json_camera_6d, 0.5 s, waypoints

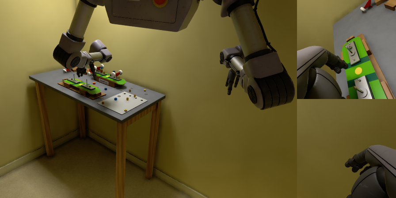R 397 -52 993, -8 90 43, 34 -38 86, 96, tips 15 -12 123, 26 105 124, 5 106 125, -16 106 122, -40 102 103. L -391 -145 1293, -5 91 40, 92 20 -34, 96, tips 15 12 123, 26 -104 125, 5 -106 125, -11 -40 66, -27 -37 59. Base. Camera 1348, 8 -90 -43
{"right": {"position": [0.397, -0.052, 0.993], "rotation": [-0.937, -0.217, 0.273, 0.339, -0.376, 0.862], "gripper": 0.096, "thumb": [0.015, -0.012, 0.123], "index": [0.026, 0.105, 0.124], "middle": [0.005, 0.106, 0.125], "ring": [-0.016, 0.106, 0.122], "little": [-0.040, 0.102, 0.103]}, "left": {"position": [-0.391, -0.145, 1.293], "rotation": [0.395, -0.351, 0.849, 0.917, 0.204, -0.342], "gripper": 0.096, "thumb": [0.015, 0.012, 0.123], "index": [0.026, -0.104, 0.125], "middle": [0.005, -0.106, 0.125], "ring": [-0.011, -0.040, 0.066], "little": [-0.027, -0.037, 0.059]}, "base": [0.000, 0.000, 0.000]}

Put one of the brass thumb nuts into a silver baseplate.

{"right": {"position": [0.397, -0.052, 0.993], "rotation": [-0.937, -0.217, 0.273, 0.338, -0.376, 0.862], "gripper": 0.096, "thumb": [0.015, -0.012, 0.123], "index": [0.026, 0.105, 0.124], "middle": [0.005, 0.106, 0.125], "ring": [-0.016, 0.106, 0.122], "little": [-0.040, 0.102, 0.103]}, "left": {"position": [-0.338, -0.156, 1.270], "rotation": [0.671, -0.249, 0.698, 0.738, 0.317, -0.596], "gripper": 0.068, "thumb": [0.015, -0.009, 0.125], "index": [0.025, -0.092, 0.125], "middle": [0.005, -0.088, 0.125], "ring": [-0.011, -0.040, 0.066], "little": [-0.027, -0.037, 0.059]}, "base": [0.000, 0.000, 0.000]}
